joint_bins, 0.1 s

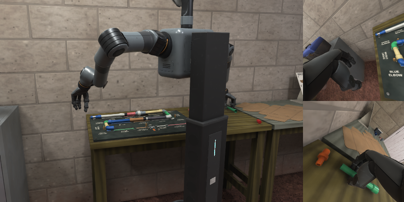R joints 30 84 -96 52 -94 40 -68, 246 -750 17, 0 0 -100, -46 -89 0, 25, tips 16 24 124, 25 67 124, 6 64 125, -13 40 67. L joints -59 83 17 128 30 -31 58, 385 457 184, 0 1 -100, -99 -14 0, 56, tips 16 -11 123, 27 -83 124, 6 -83 124, -13 -40 67. Torso joints 783. Base. Camera -902 1036 543, 75 -62 -23, -64 -77 0

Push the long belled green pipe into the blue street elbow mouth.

128 128 128 128 128 128 128 17 128 129 128 128 127 128 128 127 128 128 128 128 128 128 128 128 128 128 128 150 128 128 128 128 128 128 128 128 128 128 128 128 128 128 128 128
